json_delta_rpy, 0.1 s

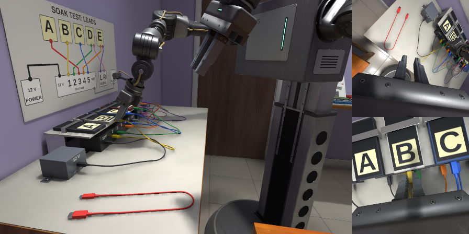R 656 -136 98, 43 -23 -87, -47 -88 0, 11. L 502 235 304, 39 -29 -87, 0 -95 31, 17. Base. Camera 686 626 321, -31 -91 -29, -95 32 2

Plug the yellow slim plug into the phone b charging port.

{"right": {"position": {"x": 1.3, "y": -1.0, "z": 0.0}, "grip": 0.00}}
